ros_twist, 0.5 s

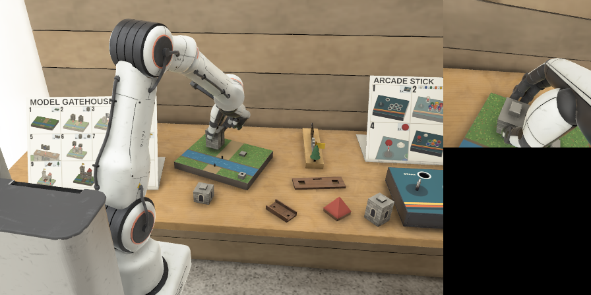R 679 -64 101, 12 38 -92, 96 -28 1, 45, tips 21 33 177, 34 99 178, 9 99 178, -15 61 79, -31 60 72. Base. Camera -521 -351 794, 83 18 -53, 21 -98 -1

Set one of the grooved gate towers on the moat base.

twist: {linear: {x: -0.001, y: -0.001, z: -0.020}, angular: {x: 0.00, y: 0.00, z: 0.00}}
gripper: {position: 0.030}
thumb: {thumb_x: 0.000, thumb_y: 0.000, thumb_z: 0.000}
index: {index_x: 0.000, index_y: 0.000, index_z: 0.000}
middle: {middle_x: 0.000, middle_y: 0.000, middle_z: 0.000}
ring: {ring_x: 0.000, ring_y: 0.000, ring_z: 0.000}
little: {little_x: 0.000, little_y: 0.000, little_z: 0.000}
cmd_vel: {linear: {x: 0.000, y: 0.000}, angular: {z: 0.000}}
